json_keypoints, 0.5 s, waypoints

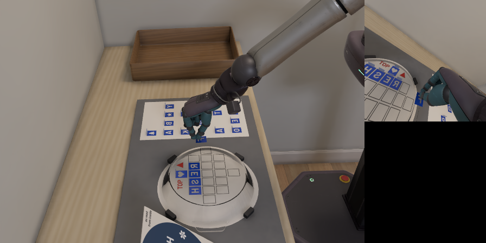R 630 218 105, 7 -1 -100, 99 -11 7, 0, tips 15 40 125, 17 51 126, 7 45 64, -10 42 58, -22 41 52. Base. Camera 636 947 750, 3 -77 -63, -100 0 -4
{"arm": {"points": [622.3, 219.1, 224.6, 620.2, 219.4, 104.2, 640.0, 217.2, 105.5], "thumb": [14.9, 39.9, 124.7], "index": [16.7, 51.4, 125.6], "middle": [6.7, 44.6, 64.4], "ring": [-10.0, 41.8, 57.6], "little": [-21.7, 40.8, 52.1]}, "base": [0.0, 0.0, 0.000]}

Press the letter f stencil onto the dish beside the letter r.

{"arm": {"points": [642.2, 264.1, 204.7, 641.0, 264.5, 84.2, 660.8, 262.1, 85.7], "thumb": [16.0, 48.2, 122.3], "index": [17.8, 44.3, 123.6], "middle": [6.8, 44.7, 64.4], "ring": [-10.4, 41.3, 58.2], "little": [-21.1, 40.0, 52.6]}, "base": [0.0, -0.8, 0.000]}
